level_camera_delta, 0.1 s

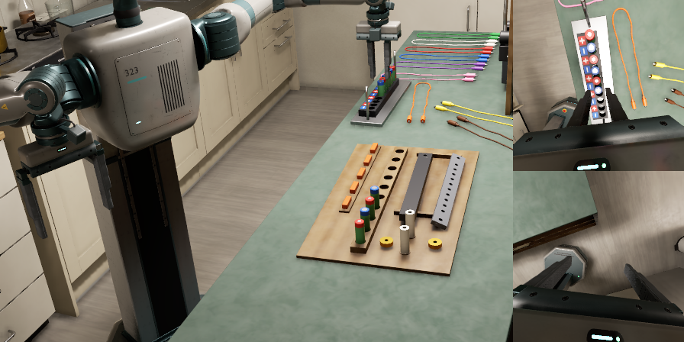R -429 692 1204, 0 100 0, -79 0 -62, 128. L 295 852 2184, 0 100 0, 91 0 -42, 35. Base. Camera 960, -5 47 88, 99 11 0

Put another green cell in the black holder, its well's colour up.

R500500500 L494462467500500500500 B500500500
